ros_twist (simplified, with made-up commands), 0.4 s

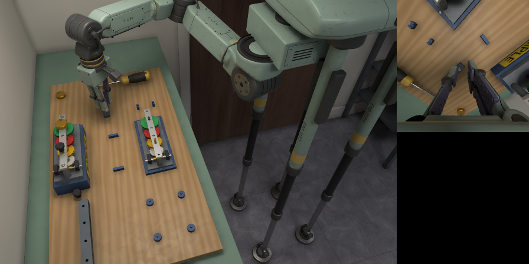R 660 -147 93, 0 1 -100, 73 68 0, 21. Base. Camera 634 658 791, -22 -63 -74, -95 33 1

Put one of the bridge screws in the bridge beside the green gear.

twist: {linear: {x: 0.023, y: -0.041, z: -0.054}, angular: {x: 0.01, y: -0.01, z: 0.49}}
gripper: {position: 0.021}
cmd_vel: {linear: {x: 0.000, y: 0.000}, angular: {z: 0.000}}
